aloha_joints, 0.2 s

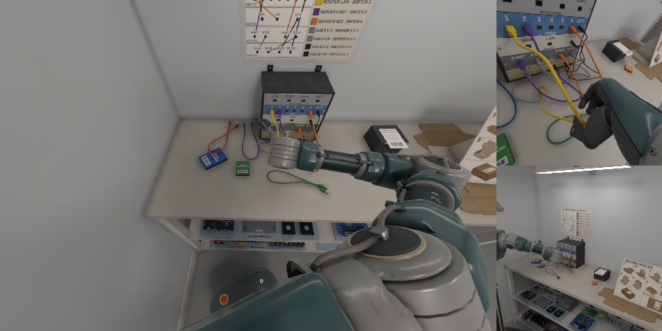R joints 31 66 -50 133 26 -109 136, 426 -299 123, 29 6 -96, 19 -98 0, 4, tips 17 32 107, 18 60 108, 6 43 74, -10 40 66, -21 39 59. Torso joints 722. Base. Camera 119 -32 633, 53 -21 -82, -37 -93 0
[0.548, 1.148, -0.866, 2.318, 0.462, -1.901, 2.368, 0.05, 0.017, 0.032, 0.107, 0.018, 0.060, 0.108, 0.006, 0.043, 0.074, -0.010, 0.040, 0.066, -0.021, 0.039, 0.059, 0.722, 0.000, 0.000, 0.000]

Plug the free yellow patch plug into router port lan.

[0.512, 1.171, -0.860, 2.305, 0.474, -1.907, 2.410, 0.05, 0.017, 0.033, 0.107, 0.018, 0.060, 0.108, 0.006, 0.043, 0.074, -0.010, 0.040, 0.065, -0.021, 0.039, 0.059, 0.722, 0.000, 0.000, 0.000]
